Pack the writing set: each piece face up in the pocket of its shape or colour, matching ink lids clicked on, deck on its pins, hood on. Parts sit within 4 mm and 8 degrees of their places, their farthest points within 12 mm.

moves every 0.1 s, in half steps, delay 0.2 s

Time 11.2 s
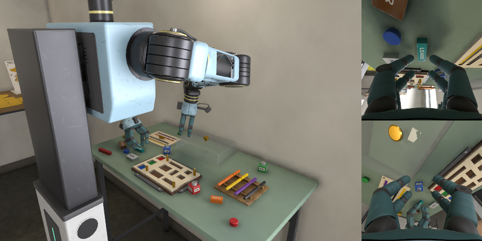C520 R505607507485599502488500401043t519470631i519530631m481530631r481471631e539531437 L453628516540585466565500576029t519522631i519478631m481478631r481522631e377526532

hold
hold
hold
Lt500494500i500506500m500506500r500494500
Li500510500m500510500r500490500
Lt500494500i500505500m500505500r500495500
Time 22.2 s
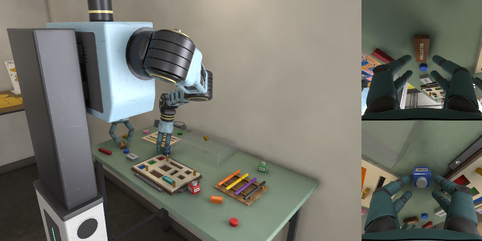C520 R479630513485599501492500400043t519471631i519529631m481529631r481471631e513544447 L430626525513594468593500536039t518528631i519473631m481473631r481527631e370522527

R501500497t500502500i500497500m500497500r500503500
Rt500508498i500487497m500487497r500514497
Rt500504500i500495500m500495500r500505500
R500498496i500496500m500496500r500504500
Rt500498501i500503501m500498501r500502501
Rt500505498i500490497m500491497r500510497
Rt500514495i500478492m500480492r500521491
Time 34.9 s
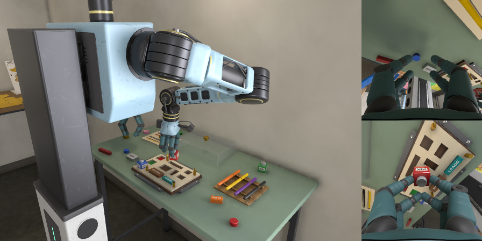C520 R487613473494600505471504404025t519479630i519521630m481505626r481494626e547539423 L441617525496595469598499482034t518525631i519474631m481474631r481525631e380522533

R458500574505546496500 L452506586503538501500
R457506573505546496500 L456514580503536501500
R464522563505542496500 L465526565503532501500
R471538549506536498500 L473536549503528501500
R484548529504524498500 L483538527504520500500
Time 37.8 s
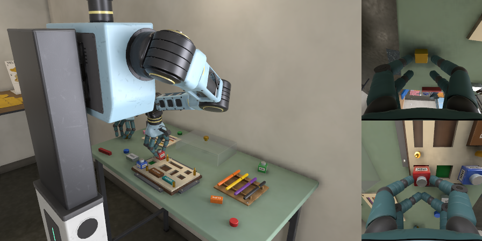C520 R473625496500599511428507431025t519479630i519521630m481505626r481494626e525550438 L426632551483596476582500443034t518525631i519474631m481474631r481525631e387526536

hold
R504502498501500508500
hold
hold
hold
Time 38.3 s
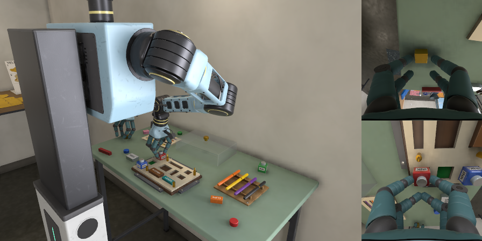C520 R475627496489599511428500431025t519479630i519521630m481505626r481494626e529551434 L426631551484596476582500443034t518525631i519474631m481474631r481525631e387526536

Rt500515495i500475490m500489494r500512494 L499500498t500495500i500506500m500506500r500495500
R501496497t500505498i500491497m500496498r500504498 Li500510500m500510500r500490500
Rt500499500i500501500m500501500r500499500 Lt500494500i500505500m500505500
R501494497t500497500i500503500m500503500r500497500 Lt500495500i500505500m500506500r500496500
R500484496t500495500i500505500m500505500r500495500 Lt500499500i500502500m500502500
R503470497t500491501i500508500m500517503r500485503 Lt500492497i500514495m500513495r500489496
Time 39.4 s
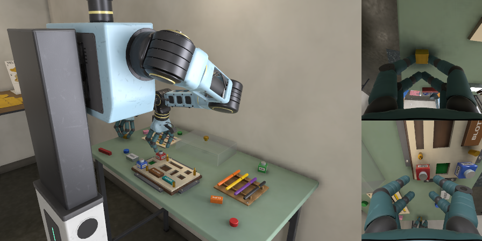C520 R477619495490599513424501435044t519470631i519530631m481525630r481475630e533549433 L426632551484596476582500443017t518517630i519483631m481495626r481506626e387526536

R596484476510532502500 L505460491502510499500
R601492477512532502500 L516438480504522498500
R600498475511532500500 L530426463504534498500
R599500477511532500500 L549434442503542497500
R601500477509532501500 L565448427503546497500e519484509
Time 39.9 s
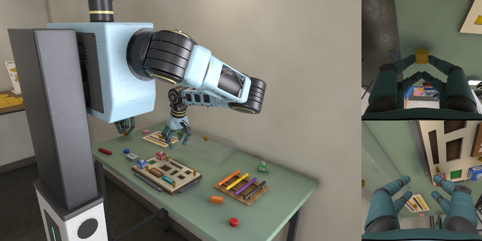C520 R498614491493597524410504456043t519470631i519530631m481529631r481471631e547545418 L428623548482596479576500435017t518517630i519483631m481495626r481506627e383523535

R601500477509532501500 L575468416503548497500
R601500477511532500500 L580482412503548497500
R599500477511532500500 L578492408503548497500
R599500477511532500500e519486438 L577496406503548497500
R598500476511532500500e517482443 L578498408505548496500
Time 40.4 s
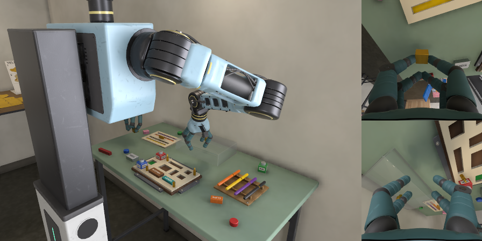C520 R518614488498595531403506476043t519470631i519530631m481529631r481471631e553544406 L442616534479597488552501414017t518517630i519483631m481495626r481506627e388521537

R599498477512532502500 L580498407505548496500
R601500477512534502500 L580498407502548495500
R599500477512534502500 L580498407502548495500
R599500477511532500500 L578498408502548495500
R597498478511532500500 L578498408505546496500e616512481
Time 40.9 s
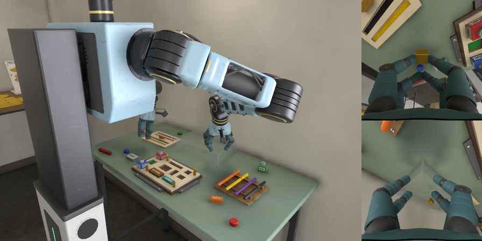C520 R539614484505592538400506501043t519470631i519530631m481529631r481471631e556541393 L459616515478598499518503402017t518517630i519483631m481495626r481506627e407523540

R599498477511532500500 L577498411505546496500e615512473
R599498477511532500500 L577498411505548496500e614514462
R599500477511532500500 L577498411502548495500e607516455
R595500479511532500500 L576498409502548495500e602514448
R592502481511532500500 L577498411502548495500e599512441
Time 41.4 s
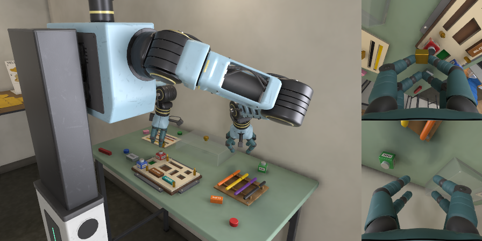C520 R561614479515589543403504525043t519470631i519530631m481529631r481471631e557539384 L476616496482598509483506402017t518517630i519483631m481495626r481506627e431526535

R585502481509530501500 L575500411504548494500
R574510484509526501500 L575502411504548494500
R557516487506522499500 L574508412504548494500
R535524491504514498500 L568522419502546495500
R516526496502508499500 L556536433502542495500
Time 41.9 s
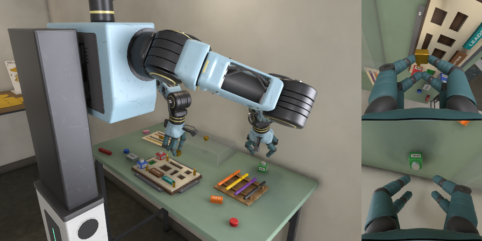C520 R580615476523586545411500545043t519470631i519530631m481529631r481471631e557539380 L493617477489598517450510414017t518517630i519483631m481495626r481506627e453529523

R502520499502504499500 L536546457500532496500
L517546480501522497500
L504534494
hold
hold
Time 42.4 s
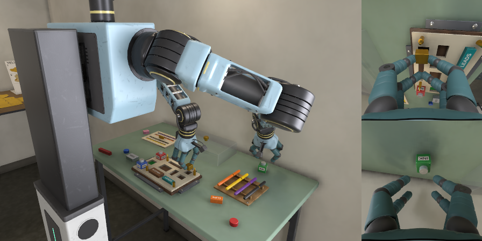C520 R584619475526585545413500550043t519470631i519530631m481529631r481471631e556541381 L503625466496598521430512430017t518517630i519483631m481495626r481506627e463535509

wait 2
L498498501499500498500
hold
R496496502
R494496502
hold
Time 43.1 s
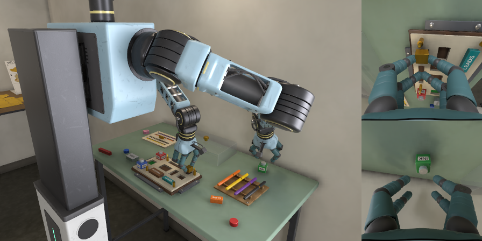C520 R584620475526585545413500550043t519470631i519530631m481529631r481471631e556541381 L503626466497598520429512430017t518517630i519483631m481495626r481506627e464536508

R496498502
hold
hold
R496506502 L494502501500498500500
R494514502500498500500 L490504502
R494532501 L490506502t501481492i500533482
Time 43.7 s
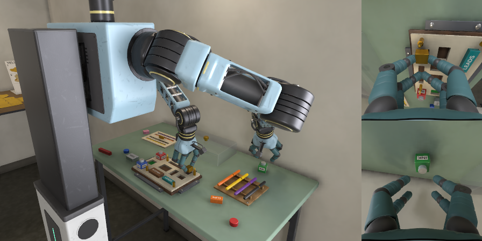C520 R584619475526585545413500550043t519470631i519530631m481529631r481471631e556541381 L503626466497598520429512430017t518517630i519483631m481495626r481506627e463536508

R496542500 L494504502
R497538499e496512517 L498504501
R497524499 L498504501
R498510501 L496504500
L491502499
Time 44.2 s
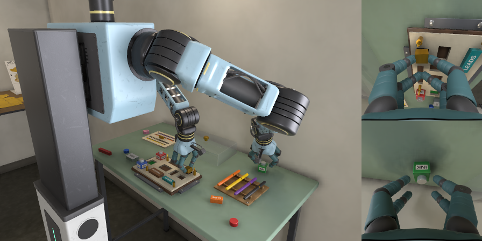C520 R583626476525585546413500549043t519470631i519530631m481529631r481471631e555544383 L502627467496598520430512430017t519517630i519483631m481495626r481506627e463536508

L496502500501498508500
L500502500502498519500
L506504499500500526500
R497498499 L508506499499500529500
hold
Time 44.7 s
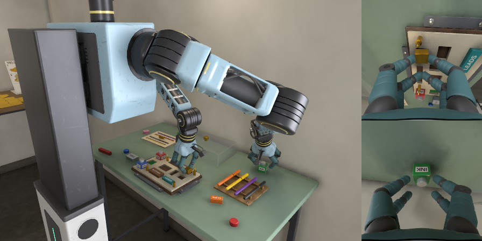C520 R583627476525585546413500549043t519470631i519530631m481529631r481471631e555544384 L502628467490597521430508429017t519517630i519483631m481495626r481506627e464537507

hold
L499504498501500502500
hold
L497504499
Rt500506500i500493499m500495500r500505500 Lt500485495i500525488m500514493r500486493
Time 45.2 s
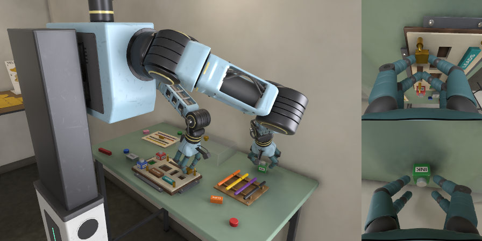C520 R583627476526585546413500549043t519470631i519530631m481529631r481471631e555544384 L503628467480596521429500429017t519517630i519483631m481495626r481506627e466539502

Rt500502500i500496499m500498500r500502500 L497502499t500495499i500509497m500505498r500495498
R497500499t500509498i500486496m500487497r500513497 Lt500501500i500499500m500499500r500501500
Rt500505500i500495500m500496500r500504500 Lt500503500i500497500m500497500r500503500
Rm500497501r500503501 L498500501t500505500i500495500m500495500r500505500
Rt500498501i500503501m500498502r500502502 L496486502500498500500t500512500i500488500m500484502r500516502
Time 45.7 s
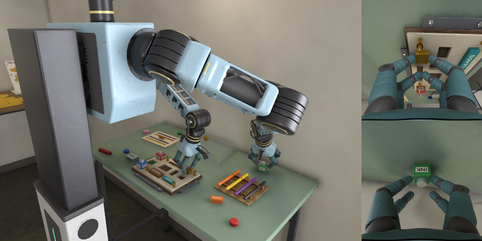C520 R583628475525585546413500549029t519477630i519522630m481521629r481479629e555544384 L503628467480596521429500429021t519519630i519482631m481493627r481508627e466539502

L495468504500494500500t500514500i500487500m500482503r500517503
Rt500508498i500488497m500490497r500511497 L492456512500484500500t500507500i500492500m500485503r500515503
Rt500518494i500474491m500478491r500522491 L487456525500472500500t500500501i500498500m500490502
Rt500523491i500467485m500472485r500528485 L480466539500462500500r500505501
R496494502m500479488r500521488 L476476547500458500500t500498500
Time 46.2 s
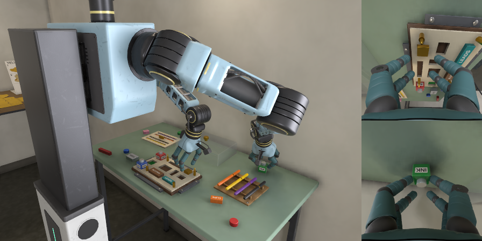C520 R583628475525585546413500549027t519478631i519522631m481515630r481485630e555544384 L503623468479596519433500426045t519531631i519470631m481476630r481525630e466537504

R496480502499494498500t500523491i500467484m500485491r500515491 L473486553500458500500
R496462500499486498500m500485492r500515492 L473492553501458502500
R488446498497474499500 L471494556501460502500
R478436500498462501500 L473496553501460502500
R463438500496456500500 L471498554500460500500
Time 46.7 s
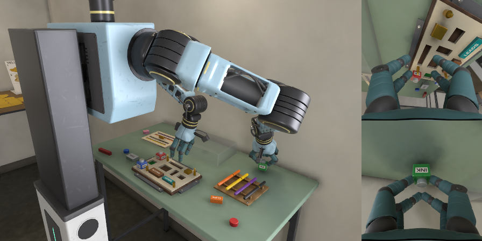C520 R583624476524585546411500545025t519479630i519521631m481505626r481495626e555543383 L498619478474596512458500409041t519529631i519471631m481472631r481528631e459534514

R450446504497452499500 L471500554500458500500
R439458504497452499500 L471500556500458500500
R432468505498452501500t500521492i500468485r500514492 L471500556500460500500
R428476505496452502500 L471500556500460500500
R425482503496452500500 L471500556500460500500
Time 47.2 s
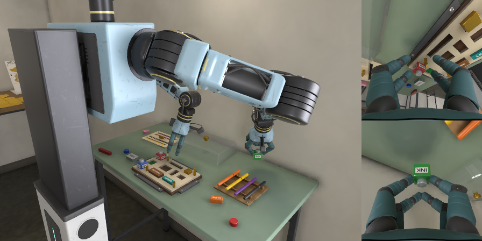C520 R572612476507586550401502511025t519479630i519521631m481505626r481495626e558536378 L491619490471596503491500400041t519529631i519471631m481472631r481528631e449533525

R425488503496450500500 L471498556500458500500
R424494504496452500500m500486492e504494514 L471498554500460500500
R424496504496452502500 L471498554500460500500
R424498504496452502500 L471500554501460502500
R426498505498452501500 L471500556501458502500
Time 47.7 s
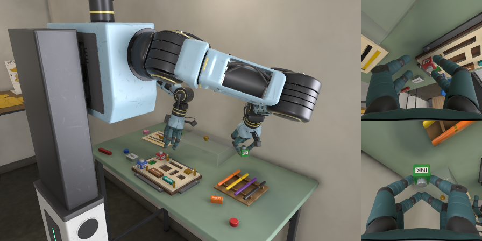C520 R558610477491588547402502479025t519479630i519521631m481505626r481495626e558535379 L486619501472596494518499402041t519529631i519471631m481472631r481528631e440532530

R426498505497452499500 L471500554500458500500
R424498506497452499500 L473500553502458499500
R424498504496452500500 L473500553502460499500
R424498504496452500500 L471498554500460500500
R425498503496452500500 L471498554500460500500
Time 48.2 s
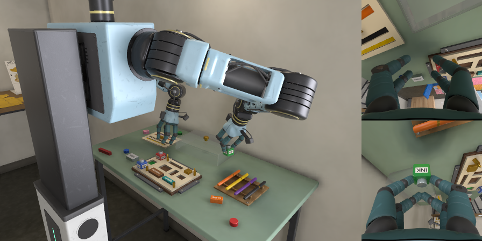C520 R542610478476589539416501446025t519479630i519521631m481505626r481495626e558535383 L481619512474596486547500412041t519529631i519471631m481472631r481528631e429531535

R426498505498452501500 L471498554500460500500
R426500505498454501500 L471500554500460500500
R424500506496454502500 L471500554500460500500
R424498504496452500500 L473500553500458500500
R424498504496452500500 L473498553500458500500
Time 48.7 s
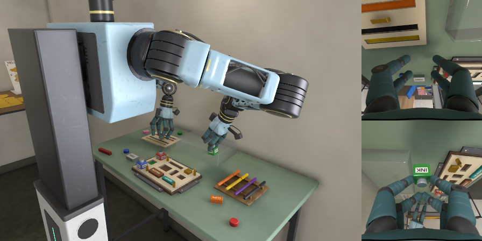C520 R526610479464590527439500420025t519479630i519521631m481505626r481495626e558537391 L475619524480596479571499430041t519529631i519471631m481472631r481528631e419530538

R425498503497452499500t500520493 L473498553500458500500
R426498505497454499500 L471498554501460502500
R426498505497454499500 L472500551501460502500
R424498504496454502500i500469485m500487493r500513493 L472500551503460501500
R424498504496452502500t500519493i500470486m500488493r500512493 L472500551502460499500
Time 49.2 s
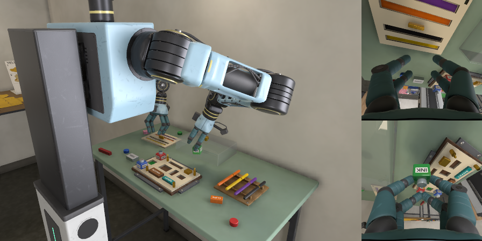C520 R510610480458590510471497404025t519479631i519521631m481505626r481495626e556540402 L469619535487595473589500455041t519529631i519471631m481472631r481528631e411530539

R424498504496452502500m500489494r500511494 L473498553502460499500
R425498503497452499500t500518494i500471487 L473498553500460500500
R425500503497454499500 L472498551500458500500
R425500503497454499500 L472498551500458500500
R424500504497452499500 L472498551500458500500
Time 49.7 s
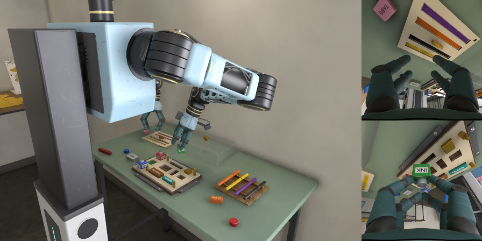C520 R494610481457590493506495400026t519479631i519521631m481505626r481495626e550542416 L464619547495596471599500483041t519529631i519471631m481472631r481528631e404529539

R424498504497452499500t500517494i500472488m500490495r500510495 L472500551500460500500
R424498504498452501500i500473488m500491495r500509495 L474502550500460500500
R429500502498456501500i500473489m500491496r500509496 L475504548502462499500
R450500500498470501500t500516495i500474489m500492496r500508496 L483504531503472501500
R473500498500484500500 L491502515
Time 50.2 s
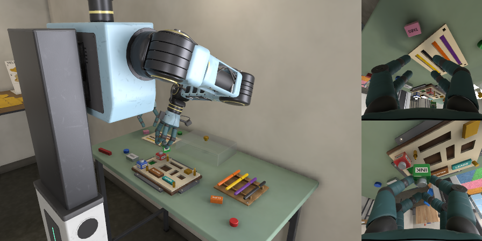C520 R478610482463590476540492409026t519479631i519521631m481506626r481494626e540543430 L458619558504595470599500514041t519529631i519471631m481472631r481528631e400530538

hold
R501498497t500515495i500475490m500493496r500507496
Ri500476490m500493497r500506497
Rm500494497
Rt500514495i500477491
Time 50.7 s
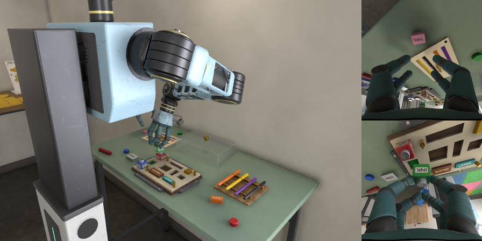C520 R473610482466590472549492413026t519479631i519521631m481506626r481494626e534543435 L456620562507596472597500523041t519529631i519471631m481472631r481528631e398530538

R501500497
R502500495
Ri500476491
hold
Rt500515495i500475490m500493496r500507496
hold
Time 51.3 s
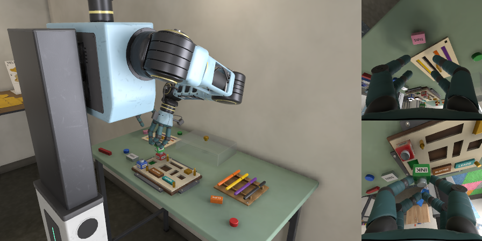C520 R474610482466590472549492413026t519479631i519521631m481506627r481494626e535543435 L456620562507596472597500523041t519529631i519471631m481472631r481528631e398530538

hold
R476504499500484500500 L492508512500486500500
R454514500497470499500 L486520523500474500500
R444530502497460499500t500516495i500474489m500492496r500508496 L486530523500472500500
R455546502497462499500 L491534515500480500500e514512496
R474554500500474500500 L497524503500488500500e515508500
R490552498
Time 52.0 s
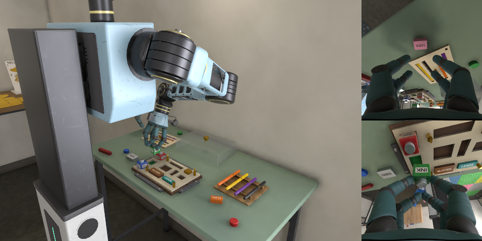C520 R468613482470589467560491421026t519479631i519521631m481506626r481494626e528544440 L455623565509596472594500533041t519529631i519471631m481472631r481528631e399531537

R500534496
R500516496t500515495i500475490m500494497r500506497
hold
Rt500514495i500476490
hold
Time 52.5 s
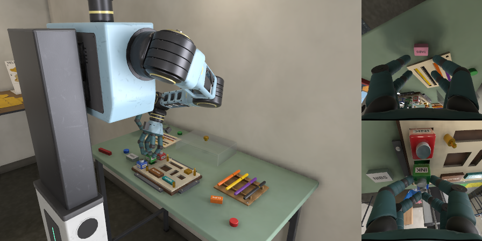C520 R465622482474589463569490428026t519479631i519521631m481506626r481494626e520548442 L455626566511596473592500538041t519529631i519471631m481472631r481528631e400532537

L499500498
R504500498 L498504496502498499500
R506500498501500497500i500475490m500493497r500507497 L497512497502496499500
R506502498 L497520497
R503502497 L497524499
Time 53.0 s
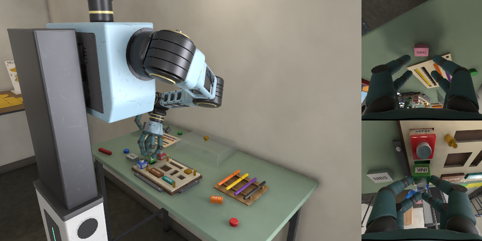C520 R465622482474589463569491428026t519479631i519521631m481506626r481494626e520548442 L454627566511596473592500538041t519529631i519471631m481472631r481528631e400532537

R501504497 L499522498
R498504496 L499514498
R497504497i500476490m500494497r500506497
R497502497501500502500t500514496i500477491 L500502496500500500500
R498502496501500506500t500513496m500495498r500505498
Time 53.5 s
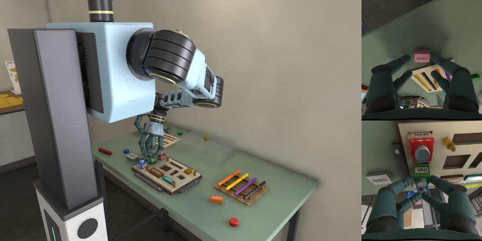C520 R465623482475590464569490428026t519479631i519521631m481506626r481494627e520548442 L454631566512596473592500540041t519529631i519471631m481472631r481528631e402535537

R503504497500500515500
R507508497500500520500
R510510498500500522500t500512496i500478492m500496498r500504498
R510508498502500514500i500479492m500497498r500503498
Rt500511497
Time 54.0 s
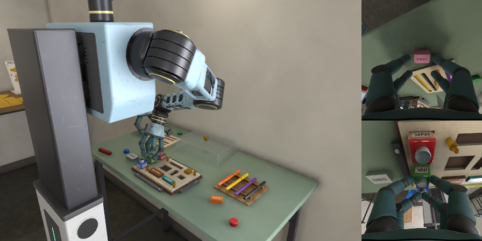C520 R466624482469588463569494428026t519479631i519521631m481506627r481494627e521549441 L454632566512596473592500540041t519529631i519471631m481472631r481528631e402535537

Rt500512497
Rt500514496i500476490m500494497r500506497
Rt500515495i500475490m500493497r500507497
Rt500511497i500481493m500495498r500505498 Lt500495500i500505500m500505500r500494500
R499498498t500504499i500493498m500499499r500501499 Lt500498500i500502500m500503500r500497500
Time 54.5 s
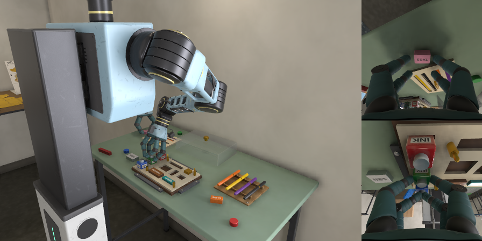C520 R467625482464586464569499428026t518479631i519521631m481506626r481494626e522551439 L454632566512596473592500540041t519529631i519471631m481472631r481528631e402535537

R499496498500500500500t500499500i500501500m500501500r500499500 L499500498t500492498i500513497m500513497r500487497
Rt500497500i500503500m500503500r500497500 Lt500496500i500504500m500504500r500495500
Rt500495500i500505500m500505501r500495501 Lt500496501i500504501m500504501r500496501
R500486496t500486499i500514499m500520503r500480503 Lt500501501i500500501m500499501r500501501
R500472496t500490500i500511500m500522504r500479504 Lt500493498i500513496m500512496r500488496
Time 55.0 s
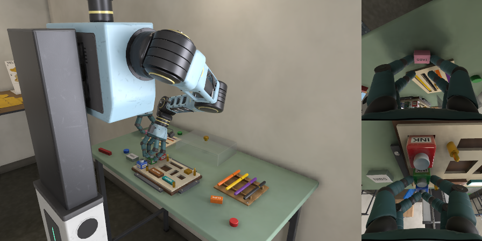C520 R467625482464586464569499428031t518476631i519524631m481508627r481492627e522551439 L454632566512596473592500540028t519522630i519478630m481480630r481519630e402535537

R509456490502496499500t500494500i500506500m500519503r500481503 Lt500485494i500525490m500523490r500476489
R520452481502492499500 L500494496t500481492i500530486m500528486r500472486
R539458464504488498500m500506501r500494501 L500478496500502500500i500528487m500519490r500481490
R554470449506486498500t500501500 L502460490502506499500t500479492i500530485m500516491r500484491
R567482437506484498500r500498500 L510438472503516501500
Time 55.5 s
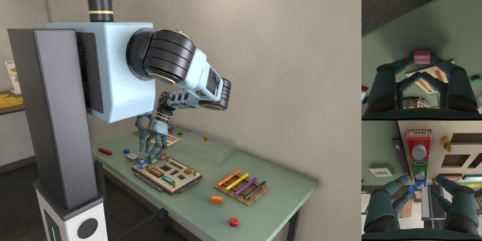C520 R468618480465586464571499430052t518466631i519534631m481531631r481469631e528547437 L454632566512596473592500540023t519520630i519481630m481494626r481505625e402535537

R571492433506484498500 L517426449503524501500
R573498432506482498500m500501500 L529432416503530503500i500531485
R573500432505482496500 L539448392503534503500
R574498434505482496500 L544468375503536503500
R576498433505482496500 L548484367503538503500
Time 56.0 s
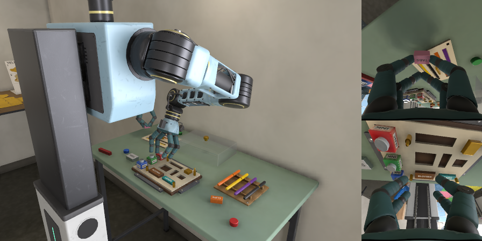C520 R483615468471589465579501439051t518467631i519534631m481533631r481467631e543543426 L458619557507596474597500526023t519520630i519481630m481494626r481505626e396527538

R576498433505482496500e548472438 L549494364503538503500e537498506
R573500432505482496500e543470438 L549498364503538503500e551502507
R573500432505482496500 L549498364505538502500e563504506
R573500432505482496500 L549500364505538502500
R574498434506482498500 L549498364503538501500
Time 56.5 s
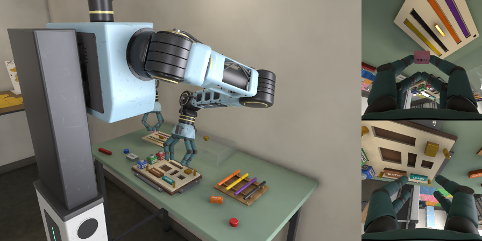C520 R497615455477591465586502448051t518467631i519534631m481533631r481467631e551539415 L467617532499597476600502502023t519520630i519480630m481494626r481505626e400527539

R574498434506482498500 L549498364503536501500
R573500432505482496500 L547498365503536501500
R573500432507482495500 L547500365505536502500
R571500433507484495500 L547500365505538502500
R570498434505484496500 L548498367505538502500e620520455
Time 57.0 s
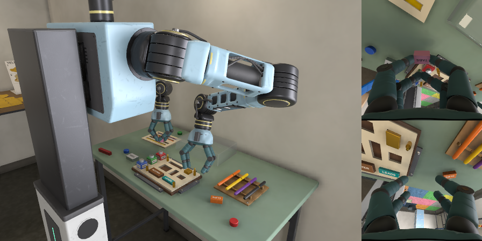C520 R514615441484593467592502460051t518467631i519534631m481533631r481467631e558533399 L477617504491598481597504474023t519520630i519480630m481494626r481505626e417530538

R567500439505484496500 L548498367503538501500e620516445
R565502442505484496500 L548500367503536501500
R554506449503486497500 L546502368503536501500
R545508457503488497500 L545508370504536500500
R531514470503490497500 L538522386504534500500
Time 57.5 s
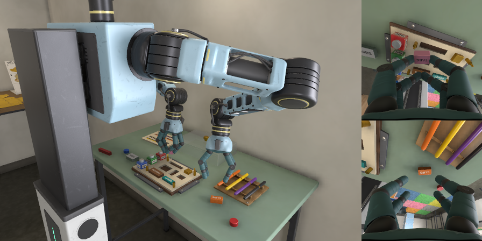C520 R529615428490595470596501471051t518467631i519534631m481533631r481467631e560528381 L488617475485598488585507448023t519520630i519480630m481494626r481505626e443534528

R520518481 L530536407503528501500
R509514492 L517548443502520499500
L506550473502512499500
L500536496
hold
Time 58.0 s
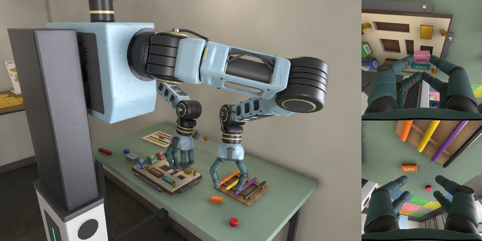C520 R537618421493596471597500478051t518467631i519534631m481533631r481467631e559527374 L496622453481598495571511431023t519520630i519480630m481494626r481505626e460540510

R497498499500498500500 L498504501499500498500
hold
hold
hold
hold
